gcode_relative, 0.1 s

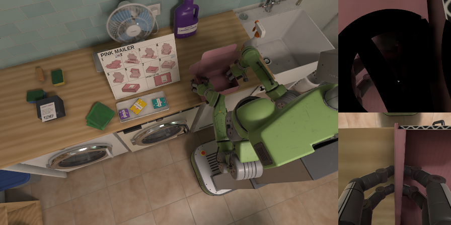R 446 -74 932, 7 0 -100, 0 100 0, 3, tips 18 -5 143, 18 14 144, -18 13 143, -18 -6 143. L 485 147 945, 81 -3 -59, 4 100 0, 48, tips 18 31 147, 18 -32 147, -18 -29 147, -18 32 147. Base. Camera -34 549 2021, 34 -14 -93, -34 -94 2

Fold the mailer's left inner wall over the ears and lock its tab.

T1 G91 G1 X0.0 Y0.0 Z0.0 A0.0 B0.0 C0.0 S0.0
T2 G91 G1 X0.1 Y0.5 Z-1.0 A0.0 B0.0 C0.0 S59.4
T2 M100 (index) 0.0 -1.2 -0.1
